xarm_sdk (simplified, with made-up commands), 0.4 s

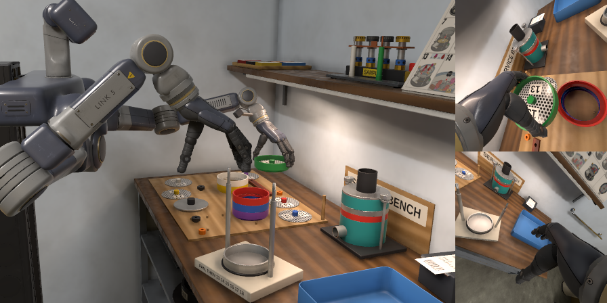R 340 -430 355, 0 0 -100, 100 0 0, 96, tips 15 -12 123, 21 106 124, 4 106 125, -13 107 122, -28 104 102. L 685 181 184, 0 0 -100, -65 76 0, 96, tips 15 19 120, 22 -114 119, 4 -114 122, -12 -110 120, -28 -105 102. Base. Camera 152 -1256 589, 25 94 -24, 97 -25 2
right.set_servo_cartesian([339.8, -430.5, 354.8, -179.9, -0.1, 89.9])
right.set_gripper_position(850)
right.move_thumb(15.0, -12.1, 123.1)
right.move_index(21.1, 105.7, 124.2)
right.move_middle(4.0, 106.3, 125.3)
right.move_ring(-12.5, 106.7, 121.6)
right.move_little(-28.1, 104.4, 102.2)
left.set_servo_cartesian([685.2, 181.4, 183.9, 179.7, 0.1, -139.6])
left.set_gripper_position(850)
left.move_thumb(15.1, 19.2, 119.6)
left.move_index(21.7, -113.9, 119.5)
left.move_middle(4.3, -113.6, 122.0)
left.move_ring(-12.2, -110.2, 120.1)
left.move_little(-28.2, -104.8, 102.0)
base.move(0.0, 0.0, 0.0)

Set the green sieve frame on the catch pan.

right.set_servo_cartesian([339.7, -430.4, 354.8, -179.9, -0.1, 89.9])
right.move_thumb(14.9, -12.0, 123.1)
left.set_servo_cartesian([680.5, 86.7, 216.6, 179.9, 0.0, -136.8])
left.move_thumb(11.1, -8.0, 124.7)
left.move_index(20.3, -95.1, 124.8)
left.move_middle(5.2, -99.6, 124.4)
left.move_ring(-11.4, -101.8, 122.3)
left.move_little(-28.3, -105.3, 102.0)
base.move(0.0, -0.1, 0.0)
